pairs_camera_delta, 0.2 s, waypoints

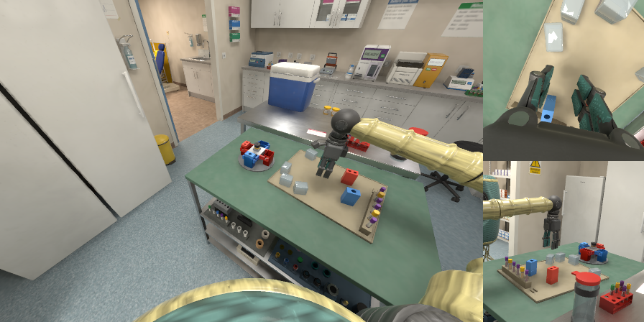R 366 38 715, 0 77 64, 45 -57 69, 46. Base. Head -12 40. Camera 635, 0 -77 -64

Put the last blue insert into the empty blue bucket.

position x=+46 y=+17 z=-21 rotation rx=+0.0 ry=-0.5 rz=-1.0 | base forward=+0 left=+0 turn_left=+0.0 | head pan=+0.1 tilt=+0.0
